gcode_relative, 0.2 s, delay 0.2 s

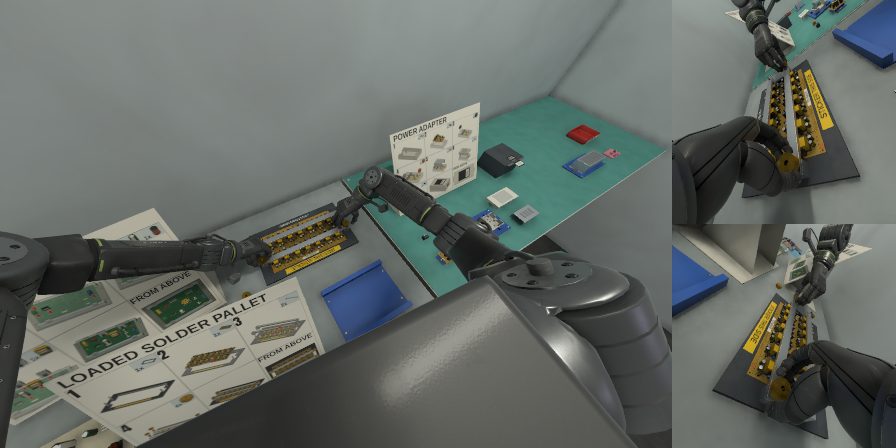R 514 -240 849, 0 0 -100, 13 99 0, 34, tips 13 16 105, 20 62 105, 6 62 105, -8 34 56, -18 33 50. L 493 64 849, 0 -1 -100, -44 90 -1, 20, tips 14 -23 104, 20 -56 105, 6 -56 105, -9 -35 47, -18 -35 43. Base. Camera 120 -29 1499, 52 -23 -83, -40 -92 0

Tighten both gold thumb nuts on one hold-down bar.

T1 G91 G1 X1.0 Y-0.3 Z0.2 A0.0 B0.0 C0.0 S27.2
T1 M100 (thumb) 0.1 5.2 0.0
T1 M100 (index) 0.0 -4.9 0.0
T1 M100 (middle) 0.0 -3.6 1.0
T2 G91 G1 X0.0 Y-0.5 Z-0.3 A0.1 B0.1 C-0.4 S5.3
T2 M100 (thumb) 0.5 5.1 1.1
T2 M100 (index) 0.5 -1.6 0.0
T2 M100 (middle) 0.1 -2.0 0.8
